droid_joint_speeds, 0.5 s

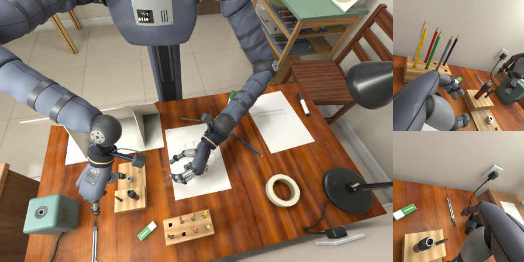R joints 97 24 -120 89 58 -72 109, 622 -152 135, 0 -1 -100, 85 -53 0, 72, tips 15 -12 123, 16 105 124, 5 44 78, -10 40 66, -21 39 59. L joints 26 36 -50 97 54 -18 61, 549 29 103, 5 -90 -43, -100 -5 0, 33, tips 15 -23 124, 24 -71 125, 6 -71 125, -10 -40 66, -21 -39 60. Torso joints 689. Base. Camera 764 70 708, -50 7 -86, 9 100 3

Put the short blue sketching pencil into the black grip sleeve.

[0.00, 0.00, 0.00, 0.00, 0.00, 0.00, 0.00, 0.44, 0.000, 0.031, 0.003, -0.002, -0.034, 0.004, 0.001, 0.000, -0.002, 0.000, 0.000, 0.000, 0.000, 0.000, 0.000, 0.00, 0.00, 0.00, 0.00, 0.00, 0.00, 0.00, 0.65, 0.000, 0.000, 0.000, 0.000, 0.000, 0.000, 0.000, 0.000, 0.000, 0.000, 0.000, 0.000, 0.000, 0.000, 0.000, 0.000, 0.000, 0.000, 0.000]
